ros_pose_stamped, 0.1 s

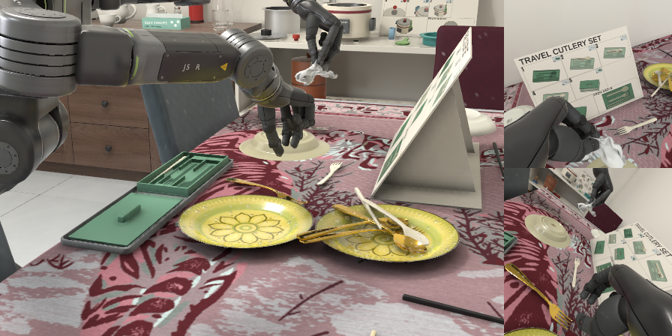R 498 -194 866, 12 17 -98, 52 83 20, 19, tips 15 31 124, 24 65 125, 6 65 125, -10 40 65, -21 39 59. L 580 153 953, -13 -41 -90, -95 31 0, 0, tips 17 -39 126, 25 -50 126, 6 -47 125, -10 -43 56, -22 -42 51. Base. Camera 479 -1302 1197, -3 95 -32, 100 3 -1
right_pose: {position: {x: 0.4982, y: -0.1940, z: 0.8664}, orientation: {x: 0.276, y: 0.956, z: 0.097, w: 0.034}}
right_gripper: {position: 0.0194}
right_thumb: {thumb_x: 0.0155, thumb_y: 0.0306, thumb_z: 0.1237}
right_index: {index_x: 0.0236, index_y: 0.0651, index_z: 0.1251}
right_middle: {middle_x: 0.0063, middle_y: 0.0649, middle_z: 0.1249}
right_ring: {ring_x: -0.0102, ring_y: 0.0404, ring_z: 0.0653}
right_little: {little_x: -0.0212, little_y: 0.0388, little_z: 0.0591}
left_pose: {position: {x: 0.5799, y: 0.1527, z: 0.9531}, orientation: {x: 0.575, y: -0.788, z: 0.128, w: 0.176}}
left_gripper: {position: 0.0000}
left_thumb: {thumb_x: 0.0172, thumb_y: -0.0391, thumb_z: 0.1256}
left_index: {index_x: 0.0248, index_y: -0.0501, index_z: 0.1257}
left_middle: {middle_x: 0.0063, middle_y: -0.0465, middle_z: 0.1252}
left_ring: {ring_x: -0.0104, ring_y: -0.0429, ring_z: 0.0561}
left_little: {little_x: -0.0219, little_y: -0.0417, little_z: 0.0510}
base: {forward: 0.0000, left: 0.0000, turn_left: 0.000}

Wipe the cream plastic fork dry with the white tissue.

right_pose: {position: {x: 0.5218, y: -0.1551, z: 0.8539}, orientation: {x: 0.247, y: 0.967, z: 0.050, w: 0.021}}
right_gripper: {position: 0.0232}
right_thumb: {thumb_x: 0.0153, thumb_y: 0.0275, thumb_z: 0.1247}
right_index: {index_x: 0.0236, index_y: 0.0660, index_z: 0.1257}
right_middle: {middle_x: 0.0063, middle_y: 0.0659, middle_z: 0.1258}
right_ring: {ring_x: -0.0103, ring_y: 0.0404, ring_z: 0.0663}
right_little: {little_x: -0.0212, little_y: 0.0388, little_z: 0.0601}
left_pose: {position: {x: 0.5791, y: 0.1528, z: 0.9539}, orientation: {x: 0.575, y: -0.789, z: 0.129, w: 0.176}}
left_thumb: {thumb_x: 0.0159, thumb_y: -0.0514, thumb_z: 0.1216}
left_index: {index_x: 0.0215, index_y: -0.0425, index_z: 0.1227}
left_middle: {middle_x: 0.0054, middle_y: -0.0424, middle_z: 0.1232}
left_ring: {ring_x: -0.0105, ring_y: -0.0430, ring_z: 0.0558}
left_little: {little_x: -0.0213, little_y: -0.0410, little_z: 0.0512}
base: {forward: 0.0000, left: -0.0001, turn_left: 0.000}
